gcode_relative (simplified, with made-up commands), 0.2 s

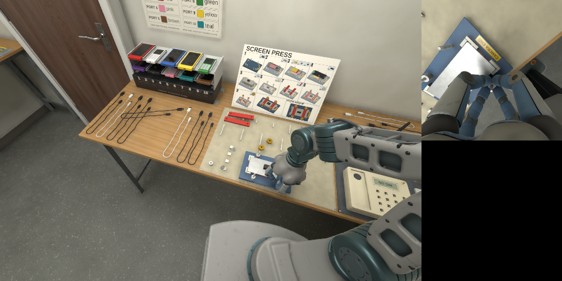R 336 -42 45, 0 1 -100, -98 18 0, 11, tips 0 -14 157, 14 0 158, 0 17 158, -16 0 157. Base. Camera 13 173 690, 59 8 -80, 13 -99 0

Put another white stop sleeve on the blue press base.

G91 G1 X0.0 Y0.0 Z0.0 A0.0 B0.0 C0.0 S17.2
M100 (thumb) 0.0 -3.7 0.4
M100 (index) 5.7 0.0 0.5
M100 (middle) 0.0 4.6 1.4
M100 (ring) -4.5 0.0 1.2
